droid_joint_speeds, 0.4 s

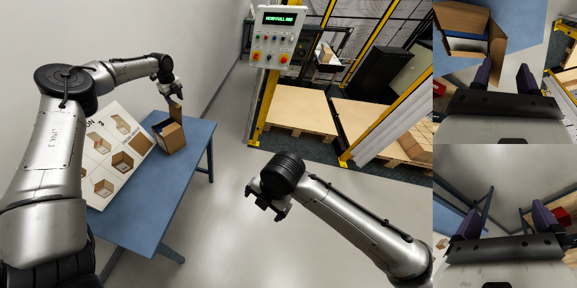R joints 86 8 -84 99 87 -96 91, 443 70 205, 0 0 -100, 0 -100 0, 94. L joints -51 120 32 58 121 -73 76, 550 652 271, 15 0 -99, 99 0 15, 50. Torso joints 312. Base. Camera 217 55 660, 49 47 -74, 69 -72 0

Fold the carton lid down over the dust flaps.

[0.00, 0.00, 0.00, 0.00, 0.00, 0.00, 0.00, 0.00, 0.39, -0.23, -0.15, 0.38, -0.23, -0.08, 0.16, 0.47, 0.000, 0.000, 0.000, 0.000]
